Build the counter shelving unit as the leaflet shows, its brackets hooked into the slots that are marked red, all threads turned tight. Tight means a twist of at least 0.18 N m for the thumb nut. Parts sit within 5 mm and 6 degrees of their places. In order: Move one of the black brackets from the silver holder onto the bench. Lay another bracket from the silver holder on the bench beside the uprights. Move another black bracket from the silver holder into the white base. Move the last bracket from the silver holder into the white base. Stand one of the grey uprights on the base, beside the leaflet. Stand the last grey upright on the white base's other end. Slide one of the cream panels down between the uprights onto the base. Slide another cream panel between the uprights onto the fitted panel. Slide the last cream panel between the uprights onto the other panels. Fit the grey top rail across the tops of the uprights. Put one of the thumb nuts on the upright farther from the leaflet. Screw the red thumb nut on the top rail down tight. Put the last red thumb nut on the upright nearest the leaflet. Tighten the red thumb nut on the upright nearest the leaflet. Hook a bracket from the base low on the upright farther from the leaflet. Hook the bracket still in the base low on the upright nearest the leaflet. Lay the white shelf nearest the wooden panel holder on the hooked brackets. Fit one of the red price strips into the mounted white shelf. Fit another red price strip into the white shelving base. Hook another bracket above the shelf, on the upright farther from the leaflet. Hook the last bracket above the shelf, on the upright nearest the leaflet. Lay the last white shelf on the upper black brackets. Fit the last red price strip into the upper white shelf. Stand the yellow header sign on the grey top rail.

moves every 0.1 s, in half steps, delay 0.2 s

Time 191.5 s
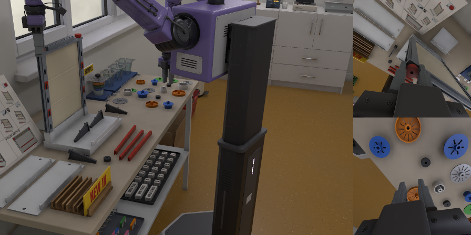C525 R495668725500600500418500558027e508538689 L383595590500600499491501600027e449524542

L500502500502638499500
L500500500502640499500e483550470
L500500500502640499500
L500500500502640499500
L502500499502638499500
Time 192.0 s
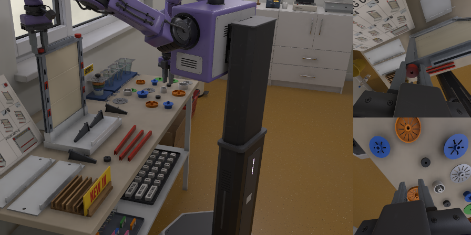C525 R495668725500600500418500558027e508538689 L382595590500600499582500558027e445534535

L502500499502638499500e488540485
L502500499502638499500
L500500500502638499500
L500500500500638500500
L502500499500638500500
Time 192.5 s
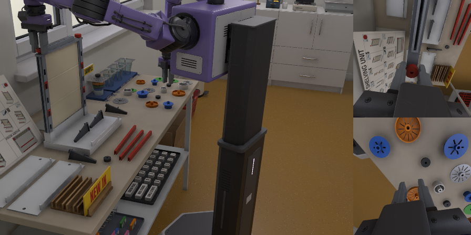C525 R495668725500600500418500558027e508538689 L382595590500600500591500458027e442543531

L502500499502638499500e493532492
L500500500502638499500
L500500500502638499500
L500500500501632502500
L502500499503602501500
